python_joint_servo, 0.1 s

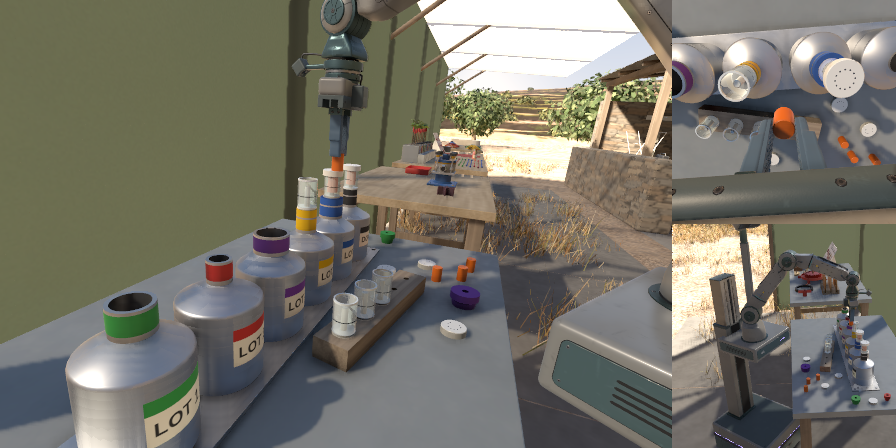R joints -28 32 -6 80 3 68 -14, 584 231 287, 0 -1 -100, 59 -81 0, 21. Torso joints 518. Base. Camera 16 622 338, 79 -55 -27, -56 -83 6
arm.servo_j([-0.483, 0.565, -0.101, 1.399, 0.053, 1.182, -0.249])
arm.gripper.move(0.021)
torso.move(0.518)
base.move(0.000, 0.000, 0.000)

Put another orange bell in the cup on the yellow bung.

arm.servo_j([-0.545, 0.610, -0.087, 1.298, 0.050, 1.236, -0.170])
arm.gripper.move(0.018)
